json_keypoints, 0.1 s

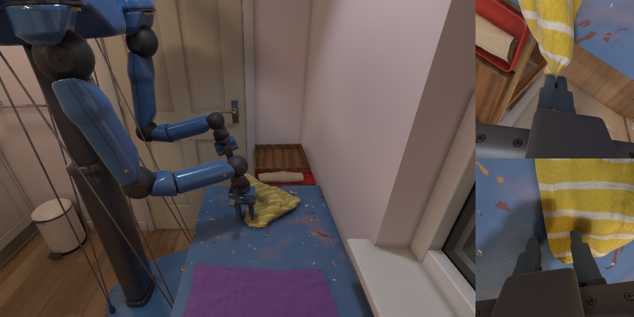R 455 -49 844, 10 -1 -99, 99 -10 10, 38. L 389 215 927, 26 9 -96, -91 -30 -28, 2. Base. Camera 497 -779 1504, -7 87 -48, 100 6 -5
{"right": {"points": [442.5, -47.0, 963.1, 425.9, -45.7, 840.7, 483.5, -51.4, 846.7]}, "left": {"points": [357.3, 204.8, 1042.0, 378.6, 212.1, 923.6, 398.6, 218.8, 929.7]}, "base": [0.0, 0.0, 0.000]}

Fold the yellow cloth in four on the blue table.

{"right": {"points": [442.5, -46.1, 956.8, 426.0, -44.6, 834.4, 483.6, -50.4, 840.4]}, "left": {"points": [357.1, 204.5, 1042.1, 378.0, 211.7, 923.6, 398.9, 218.6, 929.9]}, "base": [0.0, -0.1, 0.000]}
